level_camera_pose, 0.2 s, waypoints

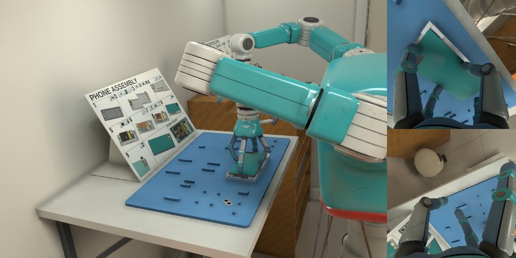R 159 354 1244, 0 100 0, -9 0 -100, 22, tips 0 -18 123, 96 0 108, 0 18 123, -96 0 109. L 124 438 929, -3 100 -5, 91 1 -42, 57, tips 0 35 123, 78 0 121, 0 -35 122, -81 0 120. Base. Camera 480, -3 33 94, 100 9 0
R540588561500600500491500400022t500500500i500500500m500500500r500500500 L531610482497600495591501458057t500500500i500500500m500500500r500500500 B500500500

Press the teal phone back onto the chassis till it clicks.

R540589561501600500491500400022m500499500 L531613482497600494591500458042t500496499i507500497m500505500r496500498
